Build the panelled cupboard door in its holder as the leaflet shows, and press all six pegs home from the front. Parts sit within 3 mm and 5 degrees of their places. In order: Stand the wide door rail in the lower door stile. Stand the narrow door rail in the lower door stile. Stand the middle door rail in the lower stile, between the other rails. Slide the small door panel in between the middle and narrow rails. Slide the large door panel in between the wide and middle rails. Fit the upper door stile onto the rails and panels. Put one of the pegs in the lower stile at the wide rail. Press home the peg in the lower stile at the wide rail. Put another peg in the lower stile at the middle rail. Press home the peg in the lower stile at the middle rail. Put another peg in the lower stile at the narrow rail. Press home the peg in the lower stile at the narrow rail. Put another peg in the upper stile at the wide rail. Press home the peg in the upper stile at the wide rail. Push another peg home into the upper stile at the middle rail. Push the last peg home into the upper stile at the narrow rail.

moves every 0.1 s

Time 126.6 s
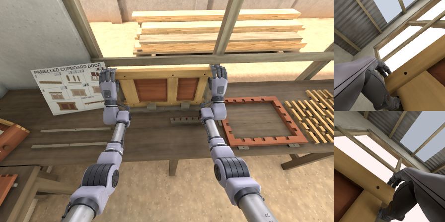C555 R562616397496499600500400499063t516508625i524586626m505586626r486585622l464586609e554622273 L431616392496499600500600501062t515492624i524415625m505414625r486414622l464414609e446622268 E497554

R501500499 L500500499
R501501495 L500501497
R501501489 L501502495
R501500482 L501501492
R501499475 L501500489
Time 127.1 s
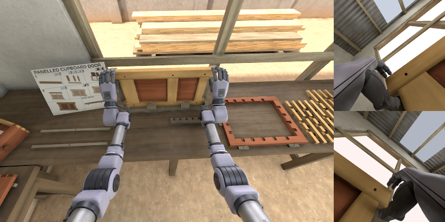C555 R562616391496499600500400499063t516508625i524585626m505586626r486585622l464586609e555630267 L431616389496499600500600501062t515492624i524415625m505414625r486414622l464414609e446626266 E497554

R502497466 L501500486
R502493462 L501501483
R502488462501500500500 L501500482
R502485467 L501500484
R502484471 L500499485
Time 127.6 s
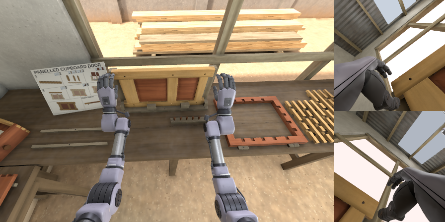C555 R563611372496499600500400499063t516508625i524585626m505586626r486586622l464586610e556646248 L432616381496500600500600500062t515492624i524415625m505414625r486414622l464414609e447636256 E497554

R501488479 L500500488
R500494488 L500500493
hold
R500499501
hold
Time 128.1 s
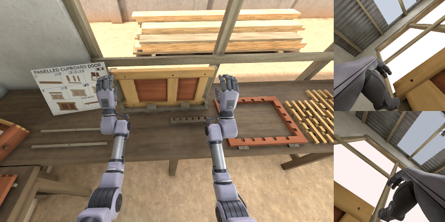C555 R563609368496499600500400499063t516508625i524585626m505586626r486586622l464586610e557648243 L432616378496499600500600501062t515492624i524415625m505414625r486414622l464414609e447639252 E497554

hold
hold
B501505505
B503516514
B505529526
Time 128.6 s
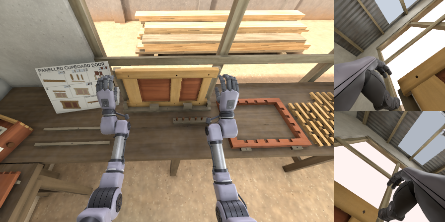C555 R564608368496499600500400499063t515508625i524585626m505586626r486586622l464586610e558648242 L432617378496499600501600501062t515492624i524415625m505414625r486414622l464414609e448639252 E497554

B507541536
B506551546
L498499500 B505558552
B506561555
B508564557
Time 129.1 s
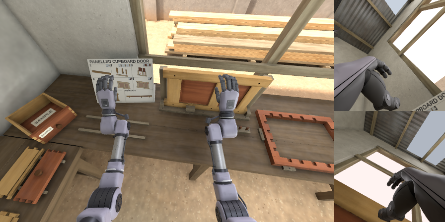C555 R564609368496499600500400499063t515508625i524585626m505586626r486586622l464586610e561648241 L432617378496499600501600501062t515492624i524415625m505414625r486414622l464414609e452639253 E497554

B509562555
B508555550
B507547543
B506538534
L503501500500500500500 B505526524
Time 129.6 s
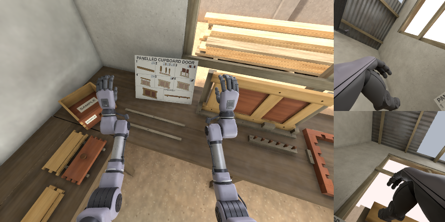C555 R563609368496499600500400499063t515508625i524585626m505586626r486586622l464586610e559648242 L431616378496499600500600501062t515492624i524415625m505414625r486414622l464414609e449639253 E497554

B503514513
hold
hold
hold
hold
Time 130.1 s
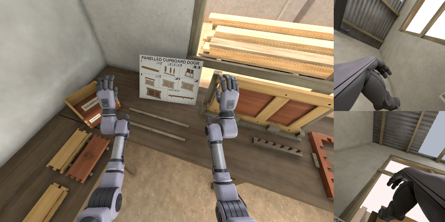C555 R564609368496499600500400499063t515508625i524585626m505586626r486586622l464586610e556648243 L432616378496499600500600501062t515492624i524415625m505414625r486414622l464414609e447639252 E497554

hold
hold
hold
hold
hold
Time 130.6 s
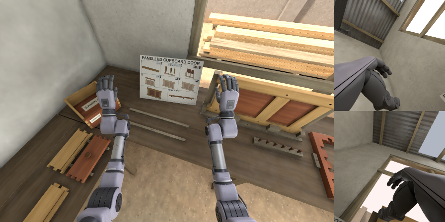C555 R563609368496499600500400499063t515508625i524585626m505586626r486586622l464586610e557648243 L432616378496499600500600501062t515492624i524415625m505414625r486414622l464414609e447639252 E497554

Ri500501500
Rt499495501i501507501m500503500r501493499l501497500
Rt499488500i501511501m500510500r502475488l504479499
Rt500483499i502516499m500517500r503458466l509458484
Rt500485498i501512498m500517499r502465451l508456459
Ri501508498r501482462l504475456
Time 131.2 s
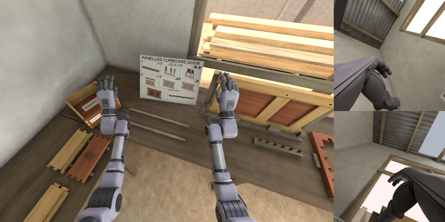C555 R563609368496499600500400499096t515491624i526602625m505602626r489544589l473543592e557648243 L432616378496499600500600501062t515492624i524415625m505414625r486414622l464414609e447639252 E497554

Rr500496481l500495471
Rr500499493l500501490
Rr500500495l500500495
Rl500500496
R503504500497501497500t500508501i499493501m500496500 L500502494
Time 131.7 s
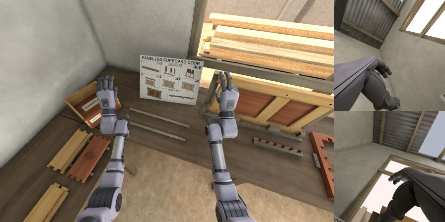C555 R563609368496499600500400499096t515488623i526605624m505606625r489540566l473537560e557648243 L432616378496499600500600501062t515492624i524415625m505414625r486414622l464414609e447639252 E497554

R509512500492502493500t500512501i499490501m500492500 L500507484501500500500
R517521498486504489500t500513501i499488500m500490500 L500513472502500500500
R522528496482506486500t500512500i499490500m500489500 L501517463503500500500
R527532494478508484500t500511500i499490500m500489500 L501519455
R531535492476509484500t500511500i499490500m500489500 L500519450502500500500
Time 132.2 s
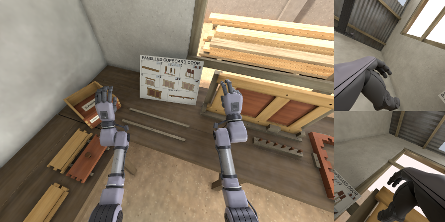C555 R573622367507526596481406527069t515506624i524589625m505592625r489540566l473537559e565651237 L432623362496496600500600504062t515492624i524415625m505414625r486414622l464414609e448649237 E497554

R535535490476511486500t500511500i499489500m500489500 L500519447
R537534489476513488500t500511500i499489500m500489500 L500520445500500500500
R538532488477515490500t500511500i499489500m500489500 L501519446499500500500
R538531486477515492500t500509500i499489500m500489500 L501518446498500500500
R539531485477517493500t500508500i500495500m500489500 L500517445497500500500
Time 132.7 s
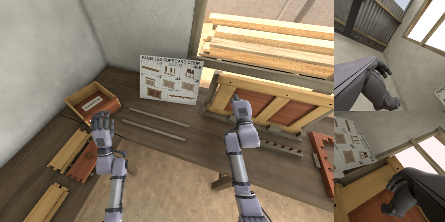C555 R594641359536559572475432569036t515522624i523571625m505574625r489540566l473537559e576651231 L432633333496498600500600502062t515492624i524415625m505414625r486414622l464414609e449657208 E497554

R540530483478517494500t500502500i500495500m500495500 L500517444496500500500
R539528481479518496500t500502500m500495500 L500516446495500500500
R539527478479519497500t501503499i500497499m500498499 L501514448495500500500
R539526476479519498500t502520494i499490497m500490496r500500498l500501498 L501513451494500500500
R537525474480519498500t500501500i500500501m500499500r500500501l500501500 L501511457494500499500
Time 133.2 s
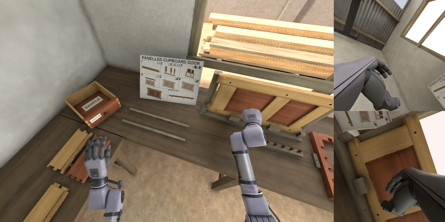C555 R616657347557577529499466594019t516531623i522564624m505565624r489540566l473538559e581649233 L432642304496508600500600492062t515492624i524415625m505414625r486414622l464414609e450655178 E497554

R535524472481520498500t500507499i500497500m500496500r500500499l500500499 L501509463494500499500
R531522472482519499500t499491503i500505501m500504502r500500501l500500501 L501507470495500500500
R527519473484517500500m500503501 L500506476496500500500
R523517476487514500500l500500501 L500504482497500500500
R516519482490511499500 L500502488498500500500
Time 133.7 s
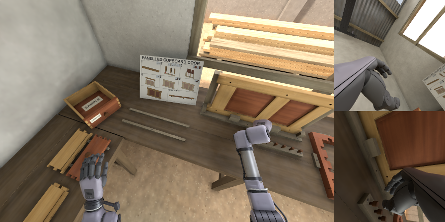C555 R633668330561578486529495595023t515528624i522566625m505566625r489540566l473538559e585646235 L432646289496517599501599483062t515492624i524415625m505414625r486414622l464414609e451649161 E497554

R507521491494506499500 L500501495
R501521497
R500517500
R500511500
hold
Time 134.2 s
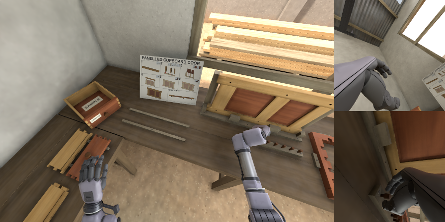C555 R635677327560577478534500594024t515528624i522566625m505566625r489540566l473538559e583647236 L432646287496517598501598483062t515492624i524415625m505414625r486414622l464414609e451648160 E497554

hold
hold
hold
Rt500504500i500498500m500497500
Rt500506500i500496500m500496500
Rm500495500
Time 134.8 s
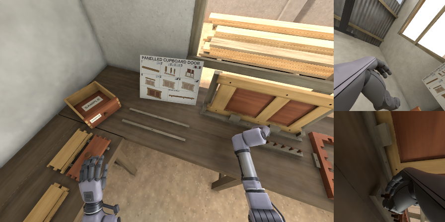C555 R635678327560577478534500594017t515532624i522564625m505563625r489540566l473538559e583647236 L432646287496517598501598483062t515492624i524415625m505414625r486414622l464414609e451648160 E497554

Rt500505500i500496500m500495500
Rt500504500i500496500m500495500
Rt500504500i500496500m500495500
Rt500499500i500496500m500499500
Ri500495500m500501500
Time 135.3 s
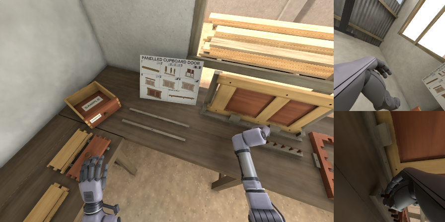C555 R635677327560577478534499594010t515533625i521559625m505559626r489540566l473538559e583647236 L432646287496517598501598483062t515492624i524415625m505414625r486414622l464414609e451648160 E497554

Rt500505499i500499500m500498499
Rt501512497i500499499m500495498r500500498l500500499
Rt501513496i500498498m500494498r500500497l500500497
Ri500496498
R500498500t501510497r500500497
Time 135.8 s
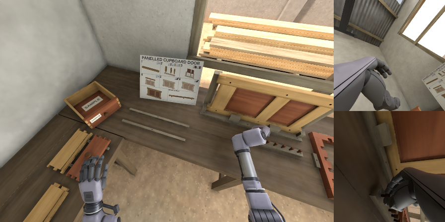C555 R635677327560577478534500594007t515536624i522559625m505559626r489540563l473538557e583647236 L432646287496517598501598483062t515492624i524415625m505414625r486414622l464414609e451648160 E497554

R500493500r500500497l500500498
R501486500i500495499m500493497l500500498
R501479501r500500497l500500498
R494477506506504504500t501510497l500501498
R483480514516511510500t501511496r500501497l500501498
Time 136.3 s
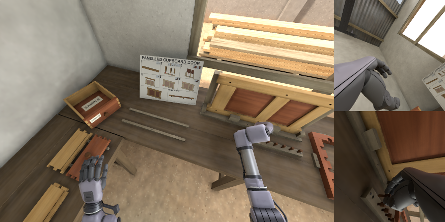C555 R633669329556581481538495592007t515536624i521558625m505558625r489540559l473538554e584646237 L432646287496517598501598483062t515492624i524415625m505414625r486414622l464414609e451648160 E497554

R473488521524517516500l500501498
R465497525529522522500r500501498l500501498
R461503525530525525500t501513496i500495498m500493497r500501499
R459506524530527527500i500494498r500501499l500501499
R458506523529528528500r500502499l500501499
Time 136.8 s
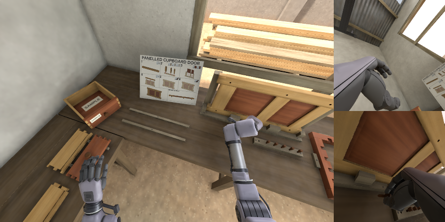C555 R611669343515598515580479557007t515536624i521558625m505558625r488542556l472540551e574646243 L432646287496517598501598483062t515492624i524415625m505414625r486414622l464414609e451648160 E497554

R459506522527529528500m500492497
R460506522525530528500
R460506522525531528500
R463507522525532527500
R470508522523532524500
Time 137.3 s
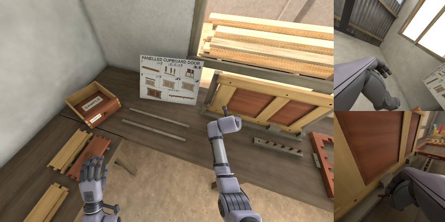C555 R590672357490580559599513500007t515536624i521558625m505558626r488543556l472540551e559645248 L432646287496517598501598483062t515492624i524415625m505414625r486414622l464414609e451648160 E497554

R476509520521530521500
R481508518519525518500
R484508514517521515500
R487507511513517511500
R490505508510513509500
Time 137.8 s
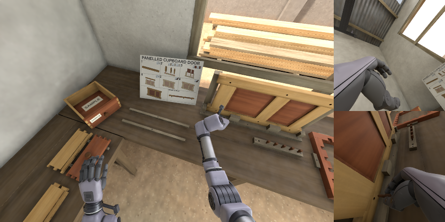C555 R581675366500557582585544470007t515536624i521558625m505558626r488543556l472540551e550641254 L432646287496517598501598483062t515492624i524415625m505414625r486414622l464414609e451648160 E497554

R492504506508510507500
R496503503504506504500
R498501501
hold
R500500500500500500500
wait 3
R501500502501499500500
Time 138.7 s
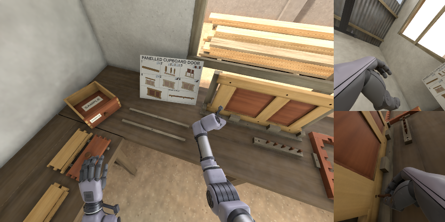C555 R579676367504552585580550466007t515536624i521558625m505558626r488543556l472540551e549640255 L432646287496517598501598483062t515492624i524415625m505414625r486414622l464414609e451648160 E497554

R501501503501498500500
R501501503500498500500
R501500502
R501500502
R501500502
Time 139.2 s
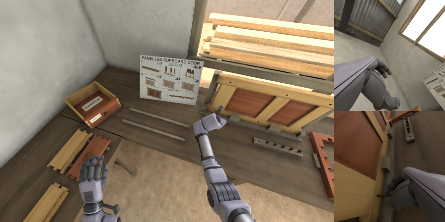C555 R580676369502552586581550468007t515536624i521558625m505558626r488543556l472540551e549640256 L432646287496517598501598483062t515492624i524415625m505414625r486414622l464414609e451648160 E497554

R501500502
R501500502
hold
R501500502
R501500503
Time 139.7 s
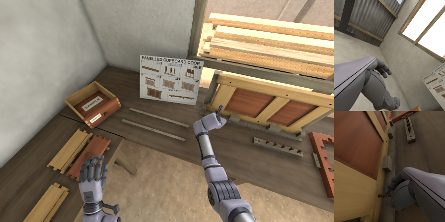C555 R580676370502552586581550468007t515536624i521558625m505558626r488543556l472540551e550639257 L432646287496517598501598483062t515492624i524415625m505414625r486414622l464414609e451648160 E497554

R501500503i500495498m500492495
R501500504
R501500503
hold
hold
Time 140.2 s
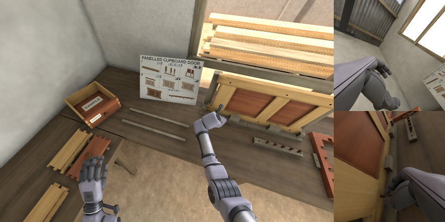C555 R580676371502552586580550468007t515536624i521558625m505558625r488543556l472540551e550638258 L432646287496517598501598483062t515492624i524415625m505414625r486414622l464414609e451648160 E497554

R501501501t501515495i500494498m500491496
R501501502501499500500t502523491i499490497m500487494
R502500504t502525490i499490496
R502500505t503525490m500486493
R502500507
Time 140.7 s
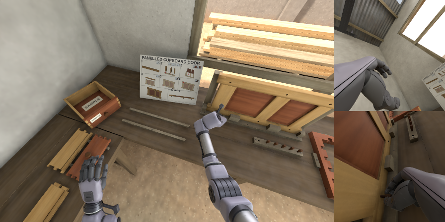C555 R581676372501551586581550469006t514536624i521556624m505558625r488543556l472540551e551637259 L432646287496517598501598483062t515492624i524415625m505414625r486414622l464414609e451648160 E497554

R502499508
R503499508
hold
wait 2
Rt504519493i500494498m500489495
R501500502t501507498i500498499m500496498
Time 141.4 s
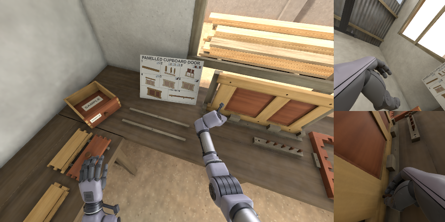C555 R582676373501551586581550469006t513536624i521556624m505558625r488543556l472540551e551636261 L432646287496517598501598483062t515492624i524415625m505414625r486414622l464414609e451648160 E497554

R501500501t500499500i500501500m500501500
R500500499
R497500491i500501500m500501500
R493500483t500500499i500501500m500501500
R488500484t500498499i500503500m500502499
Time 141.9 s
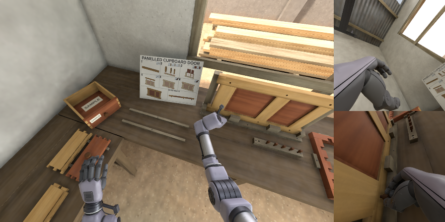C555 R580676370501551586581550470009t513534624i521558624m505560625r488543556l472540551e550640256 L432646288496517598501598483062t515492624i524415625m505414625r486414622l464414609e451648160 E497554

R486499491t501493500i501508501m500506500r500499503l500499502
R487497501r500497506l501498505
R491498506r500497507l501497506
R497498507t501498500m500502500r500498506l500498505
R501498508r500500504l500500504
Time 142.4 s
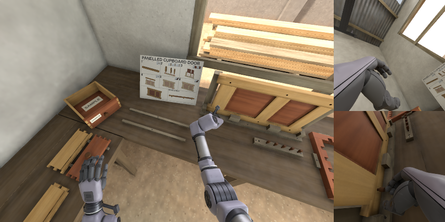C555 R575675369501551586581550469023t514528624i522566625m505566625r489540563l473537557e547639256 L432646287496517598501598483062t515492624i524415625m505414625r486414622l464414609e451648160 E497554

R504499508r500500503
R505497511i500502501
R505496513l500500501
R505495515i501506502
R504497513i501506502
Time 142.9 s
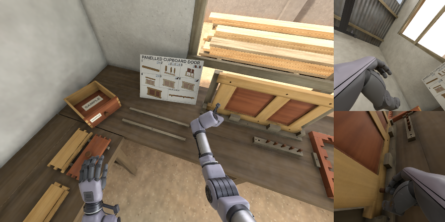C555 R576676372501552586581550468022t515527624i522562624m505567625r489540566l473538560e548637260 L432646287496517598501598483062t515492624i524415625m505414625r486414622l464414609e451648160 E497554

Ri501507502
Ri501508502
Ri501509503
R502497507i501510503
R499497498i501511503
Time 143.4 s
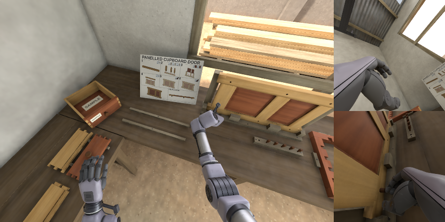C555 R576675372501551586581550469023t515527624i522564625m505567625r489540566l473538560e548637260 L432646287496518598501598482062t515492624i524415625m505414625r486414622l464414609e451648160 E497554

R498497487501499498500
R510498476496498494500i501507501
R525499469491497490500i500497499
R539499470487496488500i499494498
R547501473484494486500
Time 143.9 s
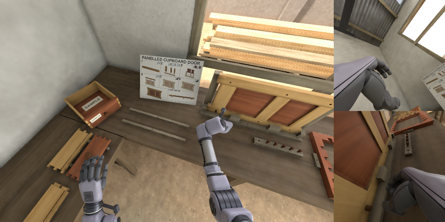C555 R588675358505563578589533467025t515527624i522569625m505567625r489540566l473538560e551644250 L432646287496517598501598483062t515492624i524415625m505414625r486414622l464414609e451648160 E497554

R550502477483490486500i500497499
R553503478481487486500
R555501481480484486500
R555498485480482486500
R555495487479479486500
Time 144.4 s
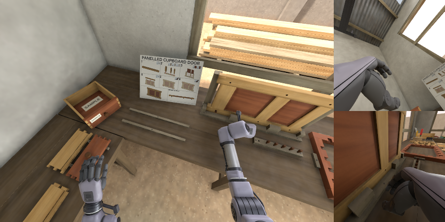C555 R616676347506585553599500489025t515527624i522567625m505567625r489540566l473538560e570646245 L432646287496517598501598483062t515492624i524415625m505414625r486414622l464414609e451648160 E497554

R555492486477478486500
R554487485476477486500
R552485484476477485500
R550484482475478484500
R547485479474478483500
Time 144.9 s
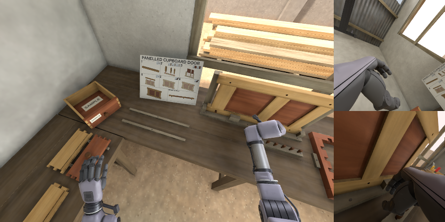C555 R645669336517597515591479536025t515527624i522567625m505567625r489540566l473538560e591641242 L432646287496517598501598483062t515492624i524415625m505414625r486414622l464414609e451648160 E497554

R546487476472478483500
R544491473470480483500
R541497470469481484500
R534503470470483486500
R528509471472485489500
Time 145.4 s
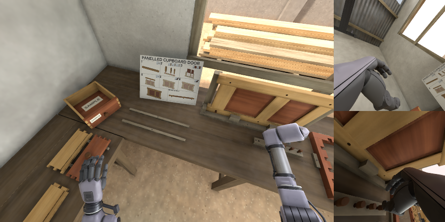C555 R666666321543587477568486572025t515527624i522567625m505567625r489540566l473538560e604635237 L432646287496517598501598483062t515492624i524415625m505414625r486414622l464414609e451648160 E497554

R521515476477488493500
R513520484485492496500
R505523493493496498500
R500520498
R499515500
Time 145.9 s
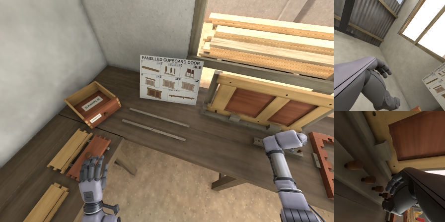C555 R673676313552577463557500582025t515527624i522567625m505567625r489540566l473538560e604636235 L432646287496517598501598483062t515492624i524415625m505414625r486414622l464414609e451648160 E497554

R500507501
hold
R500500500
hold
R500500500
hold
R500499500
R500499500
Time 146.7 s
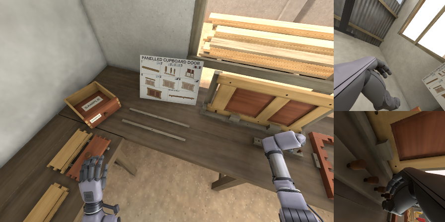C555 R673678313552577464557500582025t515527624i522567625m505567625r489540566l473538560e603636236 L432646287496517598501598483062t515492624i524415625m505414625r486414622l464414609e451648160 E497554

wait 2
Rt500502500i500498500m500497500
Rt500504500i500497500m500496500
Rm500496500
Rt500504500i500497500m500495500
Rt500503500i500497500m500496500
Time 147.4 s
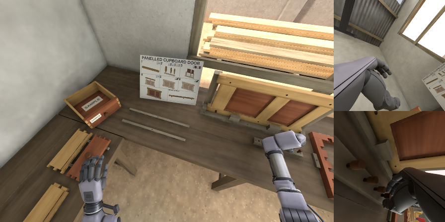C555 R673677313552577464557500582017t515531624i522564625m505562625r489540566l473538560e604636236 L432646287496517598501598483062t515492624i524415625m505414625r486414622l464414609e451648160 E497554

Rt500504500i500497500m500495500
Rt500504500i500497500m500495500
Rt500504500i500497500m500495500
Rt500499500i500496500m500495500
Rt500502499i500501500m500499499
